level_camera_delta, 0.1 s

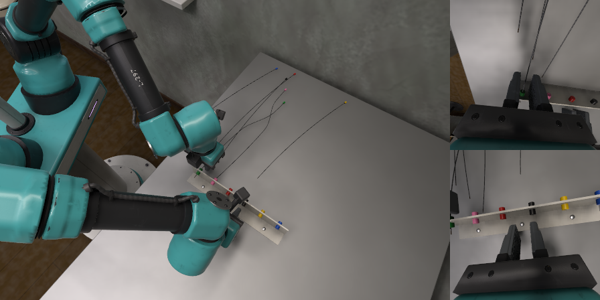R 0 668 162, 36 77 52, 82 0 -57, 20. L -65 663 301, 0 100 0, 82 0 -58, 18. Camera 1564, -2 89 45, 100 2 0

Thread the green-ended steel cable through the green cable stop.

L506491507
